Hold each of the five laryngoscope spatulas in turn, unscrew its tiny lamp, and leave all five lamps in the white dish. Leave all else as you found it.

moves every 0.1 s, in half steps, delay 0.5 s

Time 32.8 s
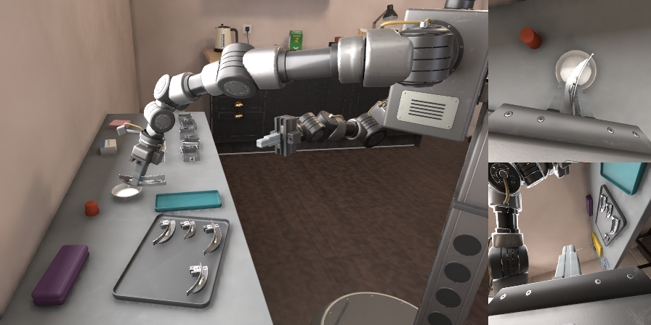C524 R515589482425502434508599493000e618603562 L426626485466594493515513598018e502538465

L499500502520496496500
hold
hold
hold
L501498498501500498500
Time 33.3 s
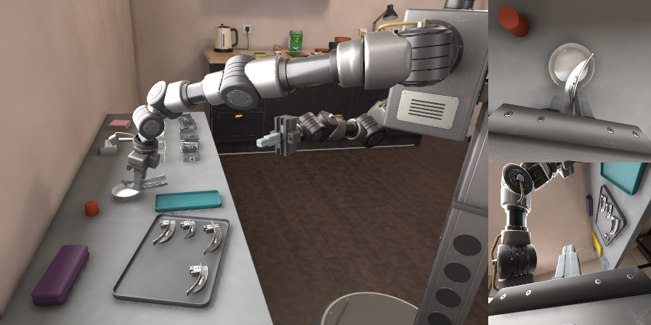C524 R515589482425502434508599493000e618603562 L427629486478597512512490599018e501542460

hold
L502500501
hold
hold
hold
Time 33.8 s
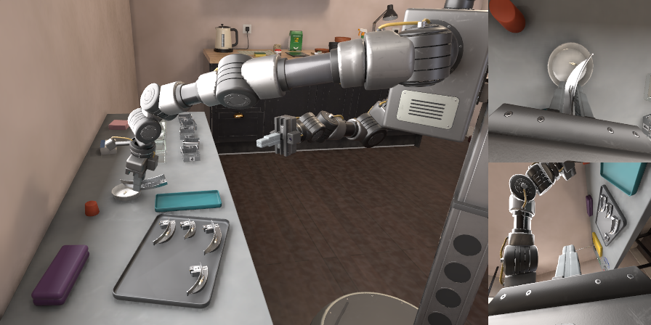C524 R515589482425502434508599493000e618603562 L427629487479596518511484598018e501542458

L501494498
L502472494500498500500
L508450484498492499500
L525450451496474501500
L543466415493456502500e476454357
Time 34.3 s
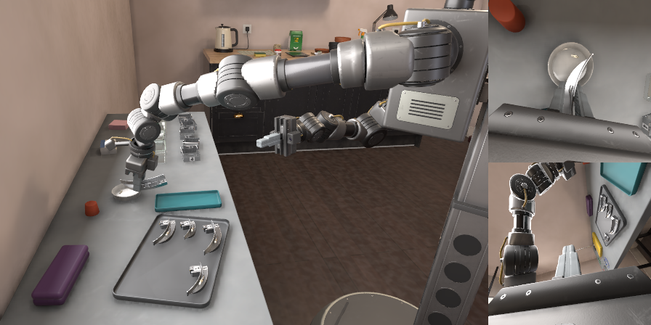C524 R515589482425502434508599493000e618603562 L427629487480596518511484598018e501542458

L554480389491444503500
L560490377489438501500
L566498372487434500500
L567502370487432500500e510492413
L570504367487430500500e513490424
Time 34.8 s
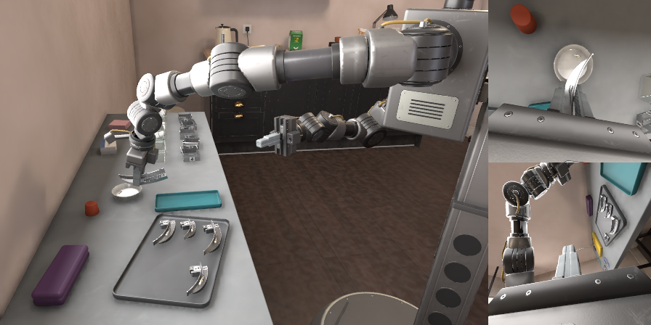C524 R515589483425501434508599493000e618603562 L430622481477596513499487599018e496531439

L570506367487430500500
L569506369487432502500e516494440
L568510373487434502500e515488450
L565508381487436500500e515486456
L563510386487438500500e512484464
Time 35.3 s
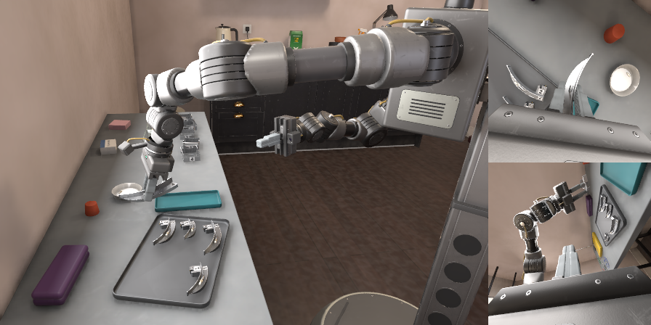C524 R515589482425502434508599493000e618603562 L445620450474596490448495585018e498528412

L560516396489444501500e515496463
L554522406491450501500e513508466
L539534433494464500500
L520552465496480499500
L508554488498492499500
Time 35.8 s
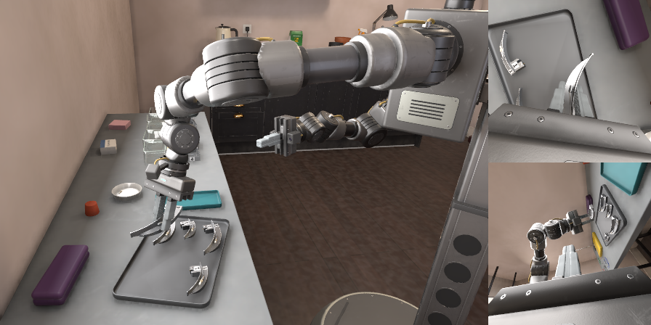C524 R515589482425502434508599493000e618603562 L461621419484593468411500545018e502525399

L503544499500498500510
L500524500499500502504
hold
hold
hold
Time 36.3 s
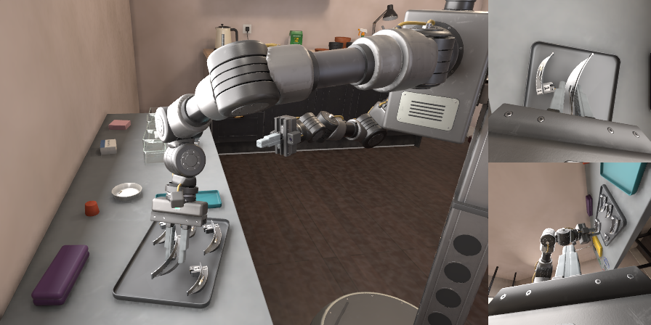C524 R515589482425502434508599493000e618604562 L471630402495591459401501514018e503530396

hold
hold
L500474500
L506448500503500499500
L534440488504498499500
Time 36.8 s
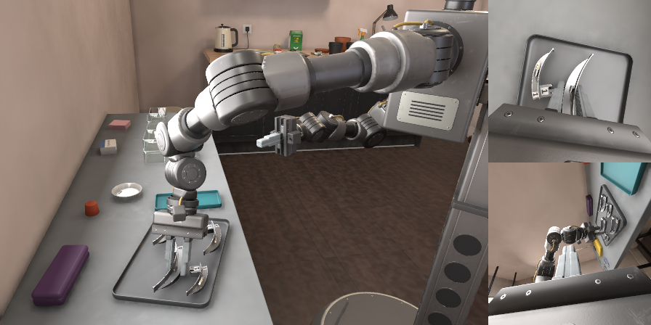C524 R515589482425502434508599493000e618604562 L471634402495591459401501514022e503532396

L565452475506498500497
L575474470508498501500
L566494473508498501500
L541514484
L516524495
L502522501
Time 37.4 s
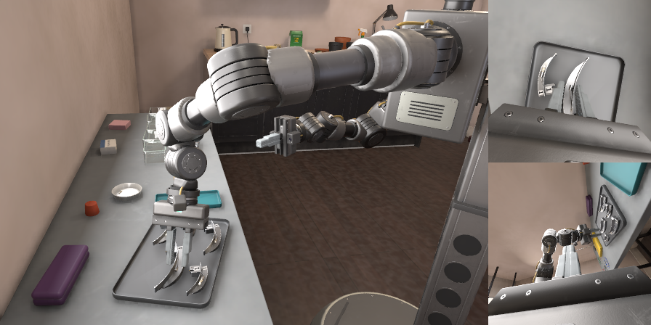C524 R515589483425502434508599493000e618604562 L475626401495592460401501514022e507526387

L500512500e496500507
L500504500e496496507
hold
hold
hold
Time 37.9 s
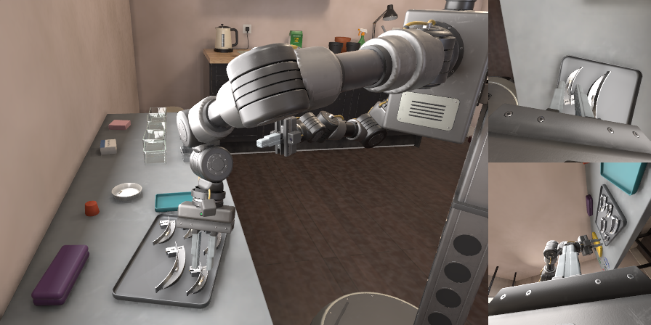C524 R515589482425502434508599493000e618604562 L486626397495593465401499513019e513527379

L500512500501498498500
L498522499
L498528499
L499528502
L501524503
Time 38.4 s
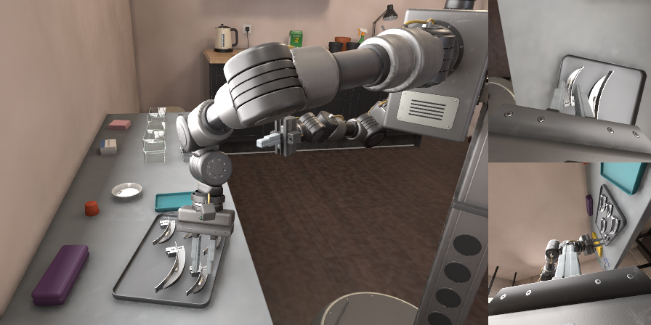C524 R515589482425502434508599493000e618603562 L485628397495593464401500513019e512526380

L502516501
L500508500
hold
hold
L500502500500500500481
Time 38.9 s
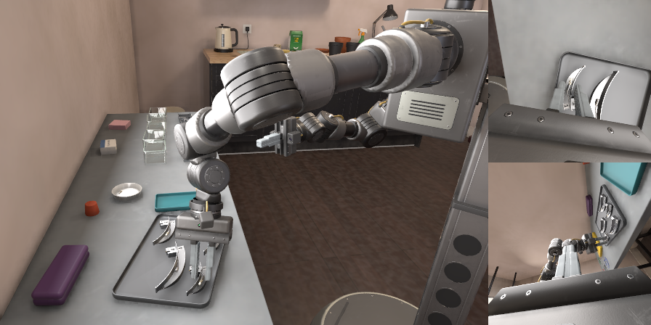C524 R515589482425502434508599493000e618603562 L485633397496593465401501512019e511529382

hold
hold
hold
hold
hold
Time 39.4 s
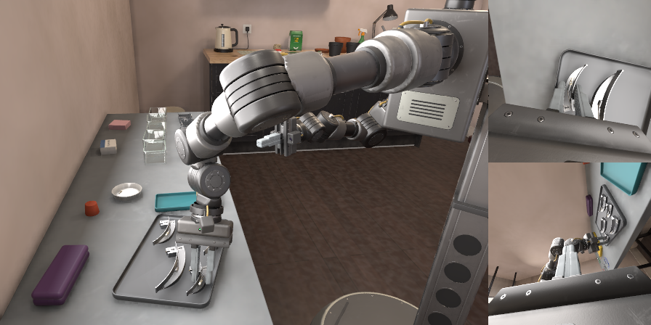C524 R515589482425502434508599493000e618603562 L485635397496593464401500512018e510530383

L503476499
L503448503500498500500
L506420527500490500500
Re502500501 L513410557500482500500e480452527
Re502500501 L519420589499472497500e459438566
L523436607497464495500e449434595
L524450618498460493500e451440610
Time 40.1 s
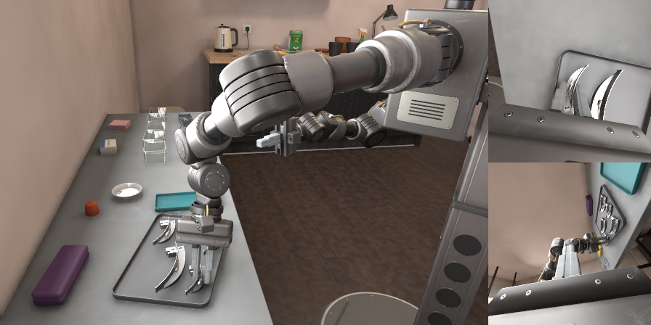C524 R515589482425502434508599493000e618603562 L485634397496593464401500512015e510529382

L527456621499460491500e459438617
L528458623502458488500e468454607
L530460624503458484500e477472594
L531464628508456477500e483476594
R500502500499500502500 L532468631510458470500e487486582
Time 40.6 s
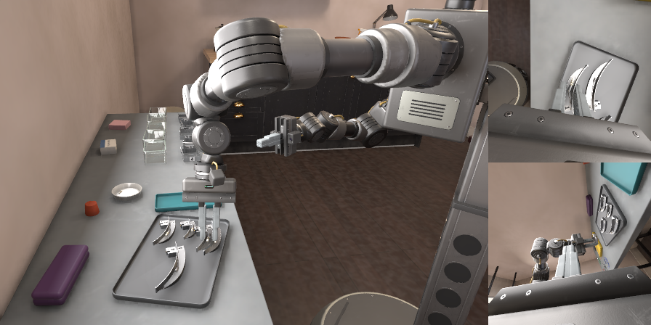C524 R515589482425501434508599493000e618603562 L488615412503594465400501494015e505517391

R498506499489498513500 L530470630516458463500e490504566
R495512496480498523500 L531474628522458459500e492522550
R487512487483500520500 L530480618527462456500
R478504478 L526482606529466457500
R471500473 L520488585527472463500
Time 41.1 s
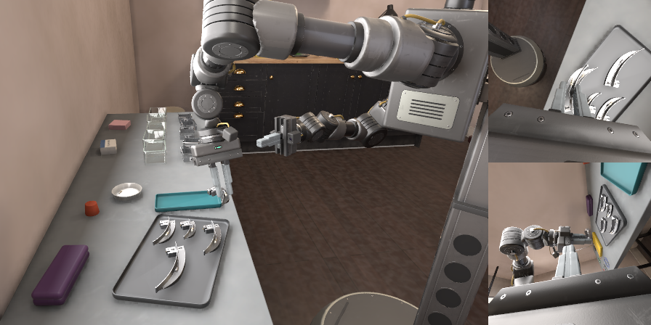C524 R515589482425502434508599493000e618603562 L495605442525592471409512460015e498507416

R470500475 L513490561520478471500
R482502484 L508494534511488485500
L504498514
R502498501
hold
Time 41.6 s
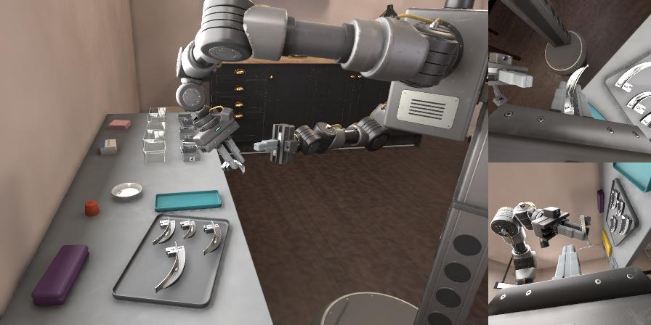C524 R513591480426486434497599483000e619605557 L502599472560580500436548440015e496512428

hold
L500500500
Re491496514
Re485490525
R494502498e483488520
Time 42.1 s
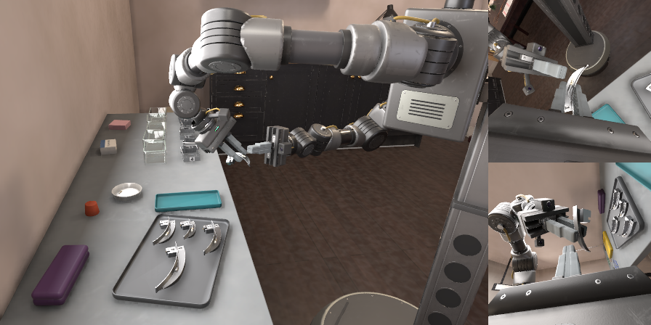C524 R509591477426486434497599483000e615603553 L504598480569571513449561439015e495517429

R484506492501504503500e482490496
R480508489
R486510491
R494512494500502500500
R494516494
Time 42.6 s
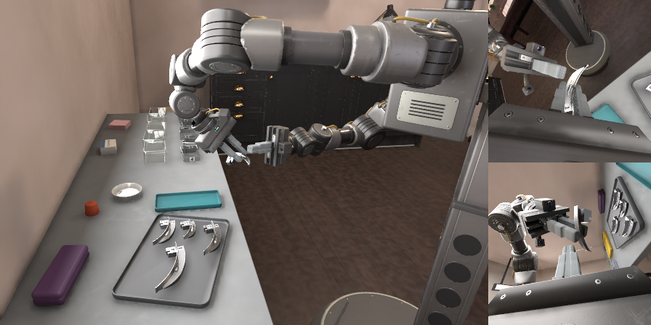C524 R509591477426486434497599483000e614602556 L504598480569571513449561439015e495517429

R490518492
R485524487
R482528484
R480530483
R483532488 L508488507502498494500
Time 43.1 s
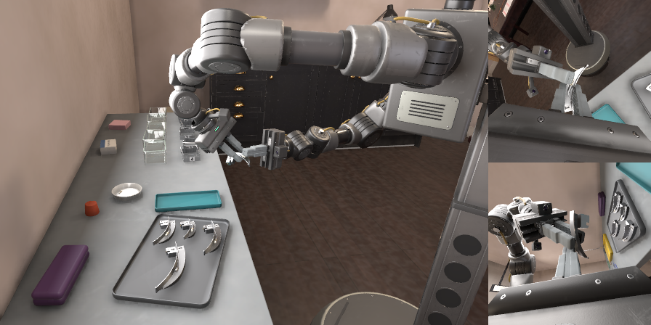C524 R505593475425486435495599484000e611601554 L504598480569571513449561439015e495517429

R488530492
R491522495
R497504501 L511480510
R503492505
R506482506
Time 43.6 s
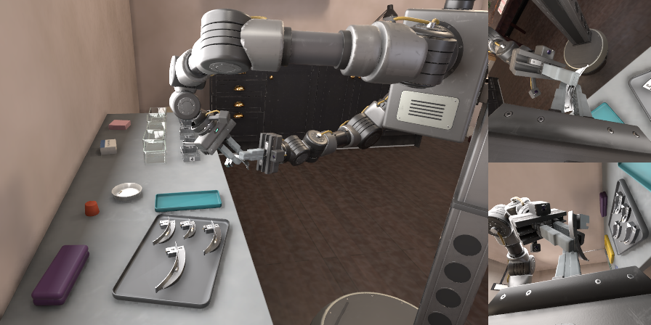C524 R503594472425483436493598483000e609600550 L503600479567573513447559439015e495517428

R513482511
R525490521
R527504522
R513514511
R494514494
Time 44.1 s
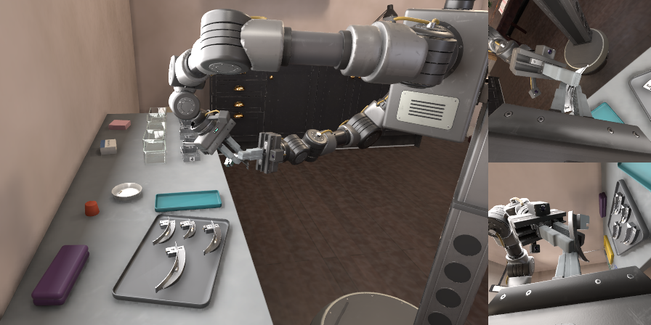C524 R503594472425485436494598484000e609600551 L503599479568573514448560439015e495517428

R476506477
R472498476
R487490487
R508488507
R525492521
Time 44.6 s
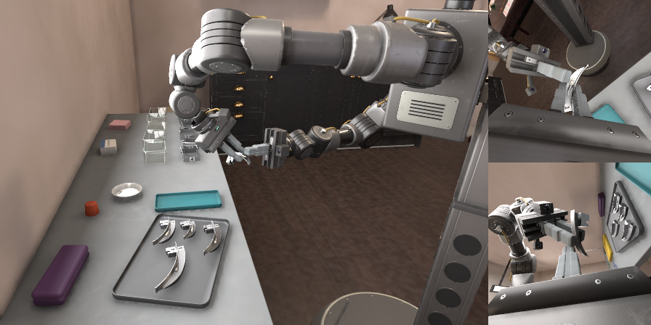C524 R507593476425486436495599484000e612601555 L504598480569571514449561439015e495517428

R526502523
R511512510
R492516491
R474508477
R474498477
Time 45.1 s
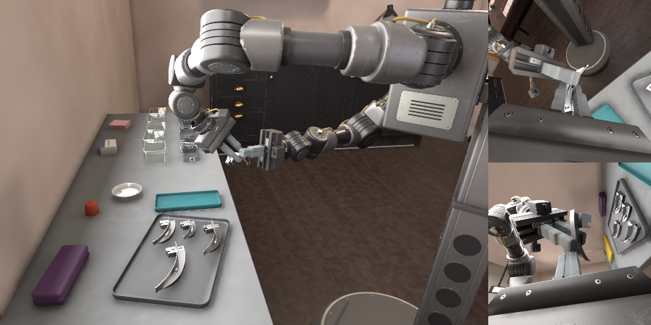C524 R504592473425486436495599484000e610600552 L504598480569571514449561440015e495517428

R489490490
R508488507
R525492521
R525502521
R512512508
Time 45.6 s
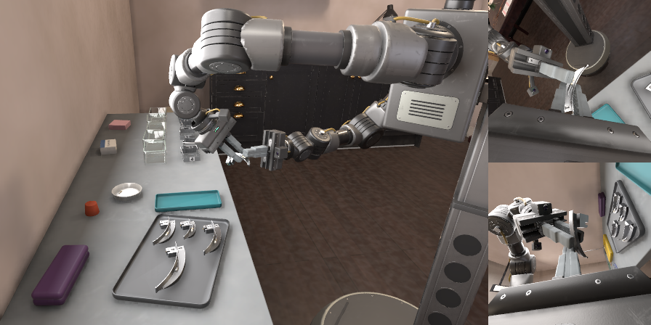C524 R504593474425485436495599484000e610600552 L504598479568572514449561439015e495517428

R492514491
R476508477
R474498477
R487490489
R506488506
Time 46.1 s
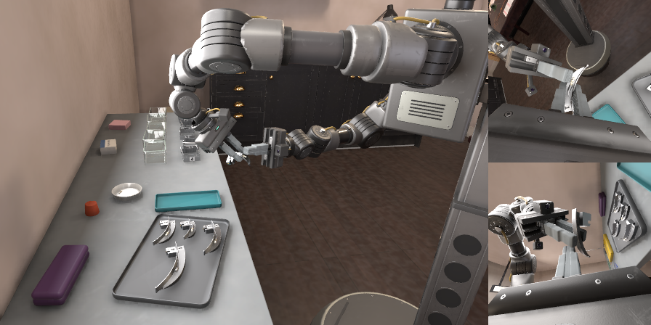C524 R507592476425486436495599484000e612601555 L504598480569571514449561439015e495517428

R524492523
R527504522
R514514509
R496516492
R485508482
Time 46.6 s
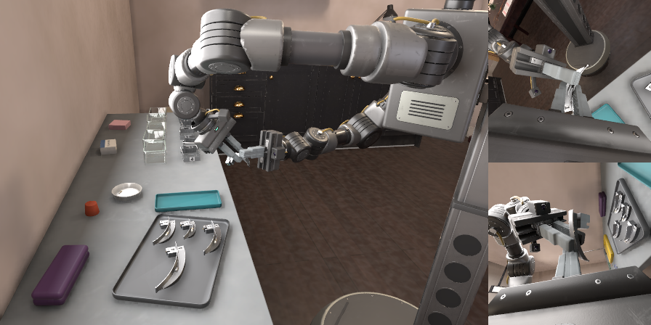C524 R504592473425486436495599484000e610600552 L504598480569571514449561440015e495517428

R482502479
R484500478
R493494483
R501488492
R518484510
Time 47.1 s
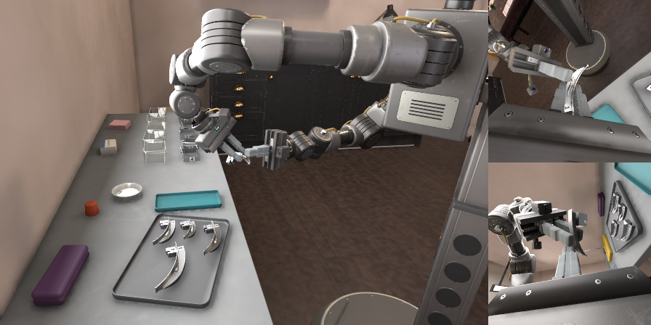C524 R507593475425485436495599484000e612601553 L504598480569572514449561439015e495517428

R539488536
R546494545
R530496529
R511496510
R500500500
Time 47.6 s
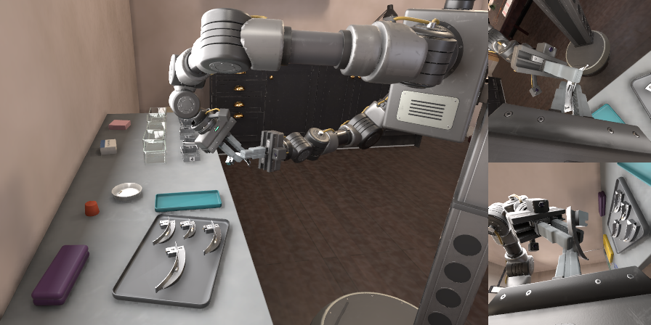C524 R504592472425486436495599484000e610600551 L504598480569571514449561440015e495517428

hold
hold
hold
R506498506 L492502504499510504500
R511500512500498500500 L480504504497522509500
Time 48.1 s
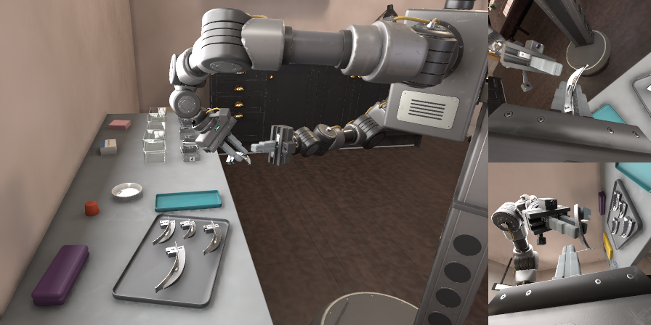C524 R511591478425486436495599484000e616603558 L504598480569571514449561439015e495517428

R515500518 L466508506493536515500
R518500521498498499500 L455508508489546520500
R519500519498498499500 L446512509487556525500
R516500516499496497500 L438512509490562528500
R510498508 L434514508493568527500
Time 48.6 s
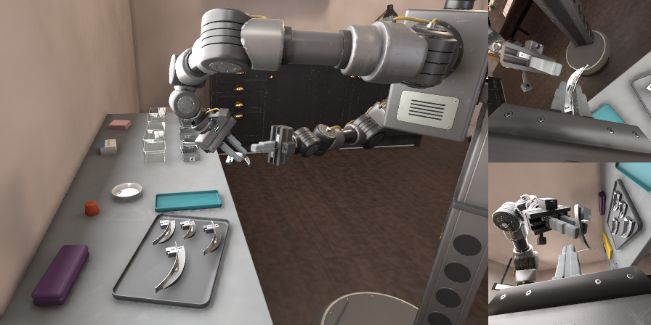C524 R512591478425486436495599484000e617603559 L503598480568572511446560442015e495515434

L430514506496568526500
L432516507499568523500
L433518505499566521500
L433520505503568518500
L430522506505570516500
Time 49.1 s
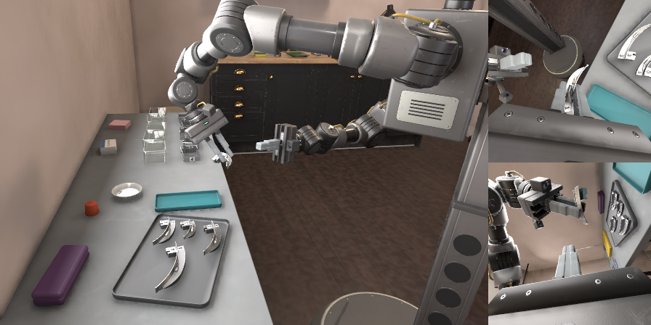C524 R515591483426486434496598483000e619604563 L492601482555582482419546464015e499511460

L431522504506570513500
L431522504507568511500
L431524504506568508500e487508477
L429526506506570506500e483516469
R500500500 L429528506507570504500e478524459
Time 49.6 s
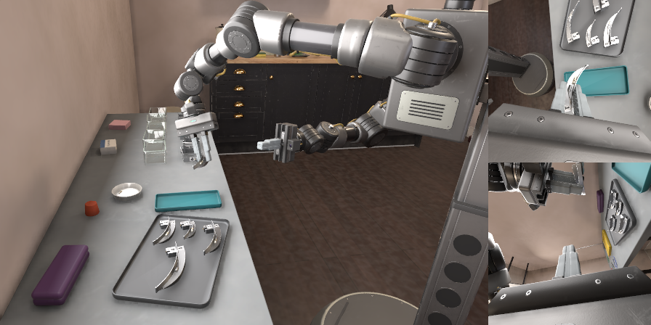C524 R516591483426486434497599483000e620604564 L476605483521589460406530515015e506514477

L429528504507570504500e480522453
L429530504506570502500e477528454
L427532503504570501500e483536456
L425530504504570499500e485542455
L423534502504572499500e487544458
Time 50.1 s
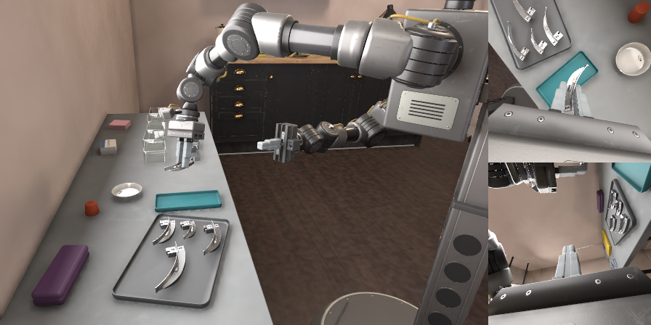C524 R516591483426486434497599483000e620604564 L459611484490592461429521567015e504516474

L428532501502568501500e492546468
L434530501502560501500e499546483
L449524502502548501500e503544492
L461516502502534501500e506538500
L478510501500520500500e504524506
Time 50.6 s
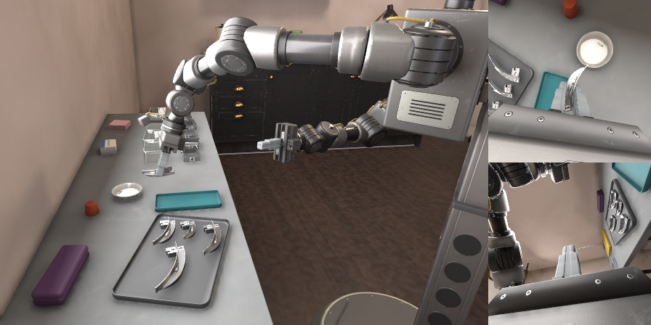C524 R516591483426486434497599483000e620603564 L441618486471593477479517596015e500524464

L492504499500508500500e501508503
L498498499e501500496
Le499498497
hold
hold
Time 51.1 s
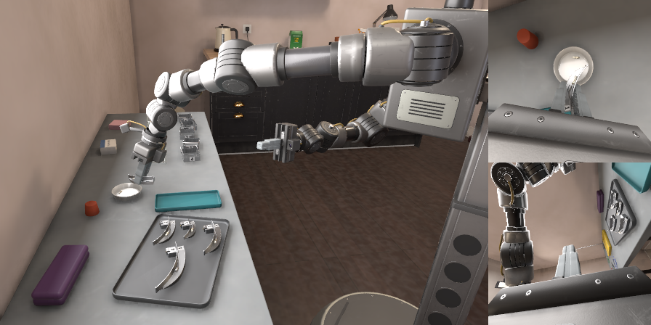C524 R516591483426486434497599483000e620604564 L426625486465593494526516595015e501536462

hold
hold
L500508500504498495500
L502516501510498489500
L502520501513498487500
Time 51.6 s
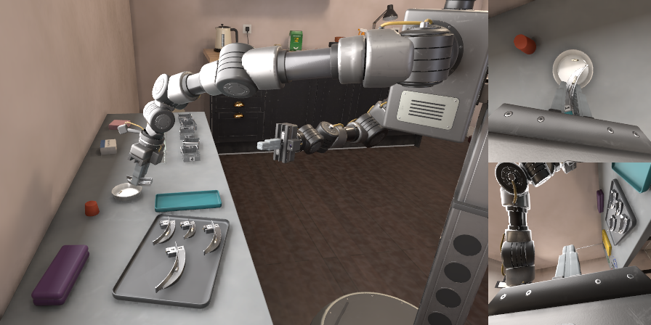C524 R516591483426486434497599483000e620604564 L426625486465593495528516595015e501536462

L501514503512500489500
L501510503519500487500e509530503
L501506503528498486500
L500504500532496485500
L500502500529496489500
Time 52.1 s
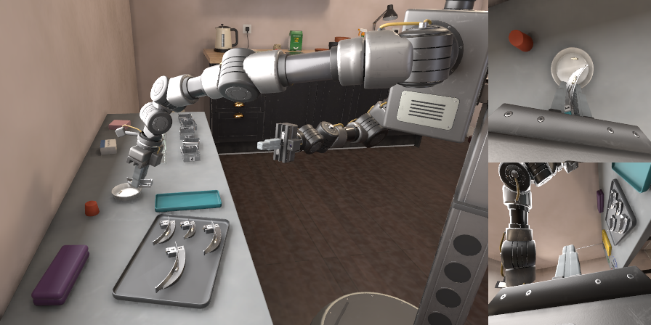C524 R516591483426486434497599483000e620604564 L426627486469595498527511596015e502539464

L500500500519498494500
hold
L502498501503500499500
hold
hold
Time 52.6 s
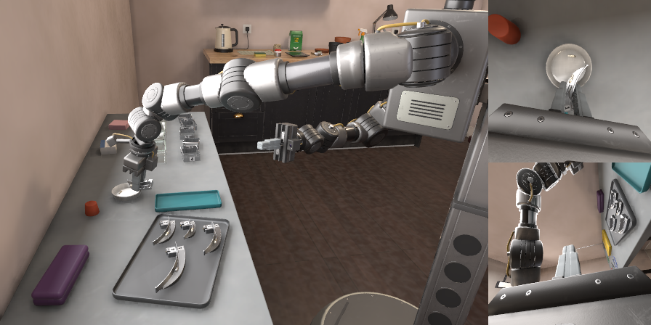C524 R516591483426486434497599483000e620604564 L426629486480596517525489596015e503545462

L500500500
hold
hold
L501472496500498500500
L506452487498494499500
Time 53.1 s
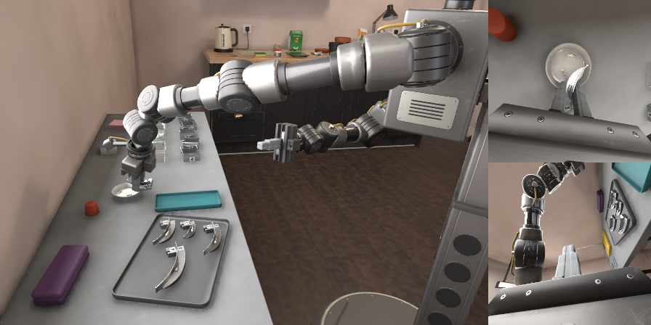C524 R516591483426486434497599483000e620604564 L426629487482596523525482595015e502545459

L518452470496484499500
L532472456496476499500
L535480446496472499500e480468375
L535486444496472499500
L547492429494460500500
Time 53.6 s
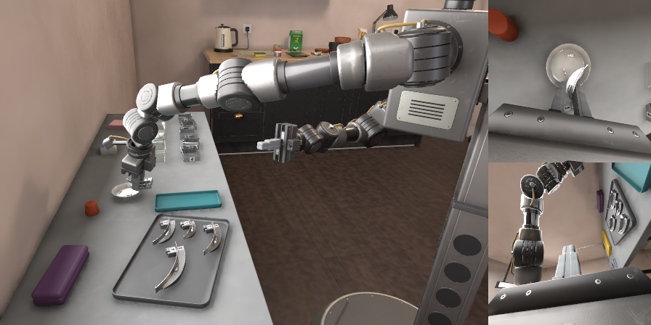C524 R516591483426486434497599483000e620604564 L426625486481596522523482596015e500540456

L561494405494446500500
L573496383492438499500
L578500374492434499500
L580504375490432499500
L580506379490432499500e523494423
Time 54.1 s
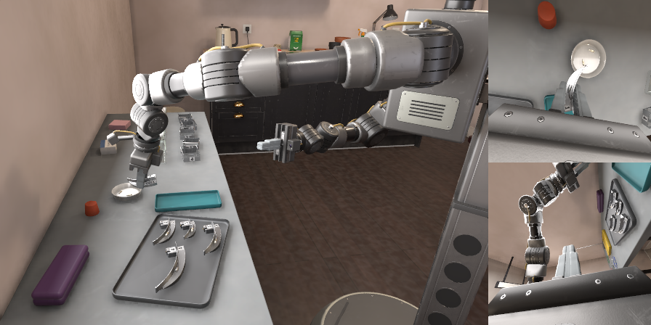C524 R516591483426486434497599483000e620604564 L435620472476596512498487599015e496533427

L580506381490434499500e522484434
L582506380490434499500e522476442
L582506382491436497500e518466451
L579506385491436497500e518466458
L575508390491438497500e521478456
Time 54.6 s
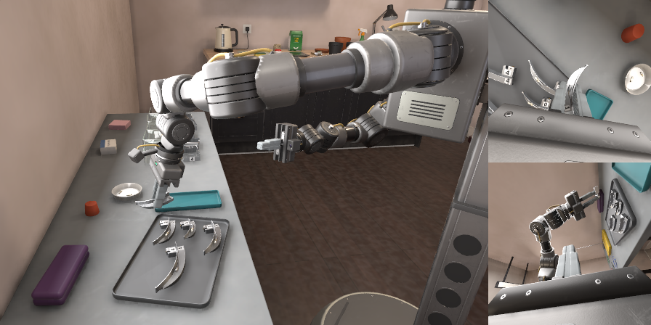C524 R516591483426486434497599483000e620604564 L451620446474596494450492587015e500532405

L572510398490442499500e523490455
L568516405492448499500
L560520415492452497500
L544534439494464498500
L523552468496480499500
